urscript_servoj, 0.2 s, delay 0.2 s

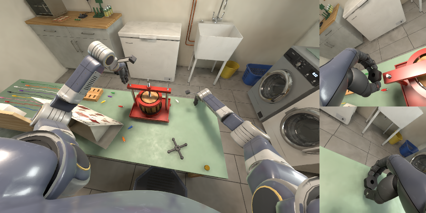R joints 19 56 -75 40 28 -45 49, 687 -198 779, -1 0 -100, 98 -22 -1, 31, tips 15 23 124, 23 68 125, 6 69 125, -10 40 66, -22 39 59. L joints 52 69 -63 95 43 -90 40, 563 289 1056, -1 0 -100, -97 -23 1, 27, tips 15 -25 124, 24 -67 125, 6 -67 126, -10 -43 56, -22 -42 51. Torso joints 618. Base. Camera 108 12 1470, 58 9 -81, 15 -99 0
servoj([0.3325, 0.9740, -1.3012, 0.6943, 0.4939, -0.7792, 0.8551]) # right
rq_move(174) # right
set_thumb([0.015, 0.023, 0.124]) # right
set_index([0.023, 0.068, 0.125]) # right
set_middle([0.006, 0.069, 0.125]) # right
set_ring([-0.010, 0.040, 0.066]) # right
set_little([-0.022, 0.039, 0.059]) # right
servoj([0.9015, 1.2008, -1.0934, 1.6638, 0.7570, -1.5788, 0.7009]) # left
rq_move(183) # left
set_thumb([0.015, -0.025, 0.124]) # left
set_index([0.024, -0.067, 0.125]) # left
set_middle([0.006, -0.067, 0.126]) # left
set_ring([-0.010, -0.043, 0.056]) # left
set_little([-0.022, -0.042, 0.051]) # left
set_torso([0.618])
set_base([0.000, 0.000, 0.0000])

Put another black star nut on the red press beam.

servoj([0.4101, 1.0516, -1.3184, 0.8962, 0.6374, -0.8826, 0.6558]) # right
rq_move(222) # right
set_thumb([0.017, 0.047, 0.118]) # right
set_index([0.022, 0.058, 0.123]) # right
set_middle([0.006, 0.056, 0.122]) # right
set_ring([-0.010, 0.040, 0.061]) # right
set_little([-0.020, 0.040, 0.055]) # right
servoj([0.8784, 1.1945, -1.1029, 1.6417, 0.7165, -1.5658, 0.7369]) # left
rq_move(222) # left
set_thumb([0.016, -0.041, 0.120]) # left
set_index([0.023, -0.058, 0.123]) # left
set_middle([0.007, -0.059, 0.123]) # left
set_ring([-0.011, -0.043, 0.056]) # left
set_little([-0.021, -0.042, 0.051]) # left
set_base([0.000, 0.000, 0.0001])
